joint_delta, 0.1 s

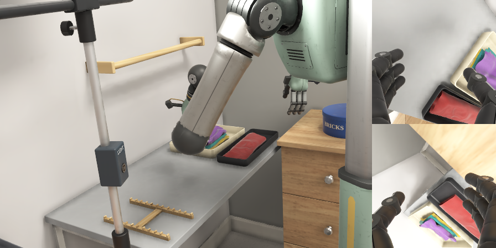R joints 60 58 -78 114 -65 -39 -29, 537 -271 914, 43 -1 -90, -86 30 -41, 90, tips 0 -54 145, 23 53 147, 0 53 147, -23 53 147. L joints 13 30 -41 119 67 -103 131, 499 234 913, 37 9 -93, 83 -48 28, 89, tips 0 54 145, 23 -52 147, 0 -52 147, -23 -53 147. Torso joints 817. Base. Camera -734 844 1393, 85 -42 -31, -47 -88 -9

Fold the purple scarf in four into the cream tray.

done
